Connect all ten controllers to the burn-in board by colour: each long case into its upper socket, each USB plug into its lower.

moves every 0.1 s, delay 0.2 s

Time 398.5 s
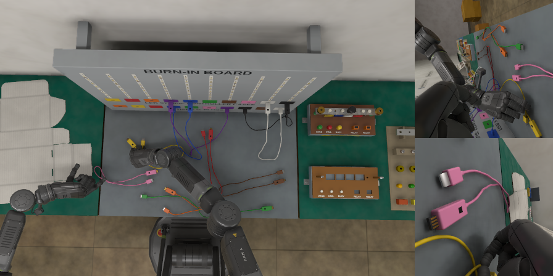C582 R435822272468581550416500446000t517541607i519552609m507545563r490543555l478542551e519752213 L400782249535559573410500544070t515511623i515396624m506457574r490460566l479461559e353731154

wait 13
L502499500500500501500t500498501i500502501
Rt501508495i501493495m500499501r500499501l500500501 L509498502500499504500t500489502i500512502
Rt501498499i500503498m500500502r500499502 L517498504499498508500t500483502i500517502
Rt500488500i498513499m500497507r500498505l501498505 L523498505498497512500
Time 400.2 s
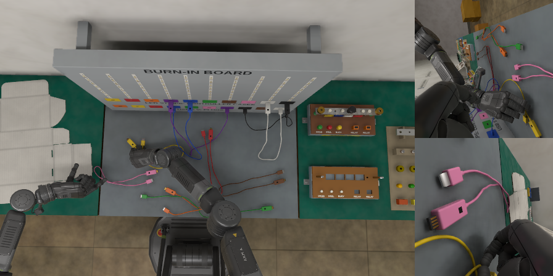C582 R435822272468581550416500446000t517541607i519552609m507545563r490543555l478542551e519752213 L400782250535559573410500543070t515511623i515396624m506457574r490460566l479461559e353731154

Rt500486499i498515499m500499506r500498508l501498508 L525497505497496515500t500491499i500510499
Rt500487500i499513500 L526497505497496517500t500492499i500510499
R502497499t500493500i499506500m500501506r500499504 L526497505498496516500t500489500i500511500
R507491498r500500502 L525497505498496514500t500488500i500513500
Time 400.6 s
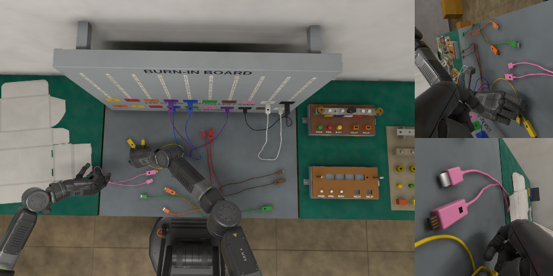C582 R435822272468581550416500446013t517528606i517568607m507544569r490540564l479539558e519752213 L409782252519567572410483539041t515492624i515416625m506457574r490460566l479461559e353729159

R515483496r500500502 L524498506498496512500t500490500i500511500
R524476494r500500501e547493515 L519503511498493506500t500491500i500505500
R530471492499500501500 L514509515499489500500t500501500i500501500
R536468491498503503500 L510514517500484496500t501494499i501509499m500500499r500499499l500500499
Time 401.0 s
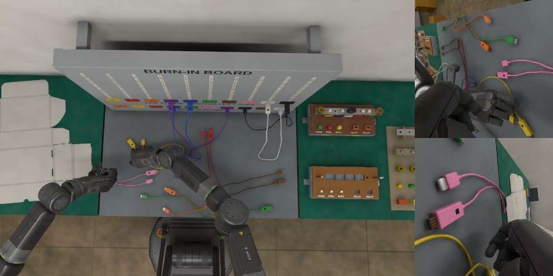C582 R438818272469581550415500447017t517525607i517569608m507544574r490540566l479540559e526752215 L416782255505570571411470536023t515481624i515429625m506457574r490460566l479461559e355733165

R539468490497507506500 L509515516501481495500t500499500i500502500m500500501r500499500l500500501
R544468490496510510500 L509514516502480494500t500494499i500505499m499500500l500500501
R546470490495512512500e564495491 L509512515503479494500t501482496i502514496m500500498r500500498l500500498
R546474492495513513500e560496485 L509512514503479494500t500498500i500501500m500499500r500501500l500500499
